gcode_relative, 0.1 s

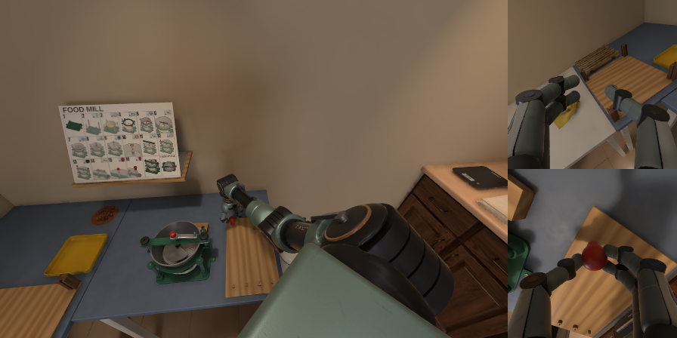R 555 -409 83, 0 0 -100, -15 -99 0, 22, tips 0 -19 145, 12 21 147, -12 19 146. L 508 367 330, 84 43 -34, 29 -87 -39, 32, tips 0 25 145, 12 -24 147, -12 -24 147. Base. Head -48 40. Camera 110 -64 863, 51 -57 -64, -75 -66 0

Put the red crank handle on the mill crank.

T1 G91 G1 X0.0 Y0.0 Z0.0 A0.0 B0.0 C0.0 S7.2
T2 G91 G1 X0.0 Y0.0 Z0.0 A0.0 B0.0 C0.0 S32.8
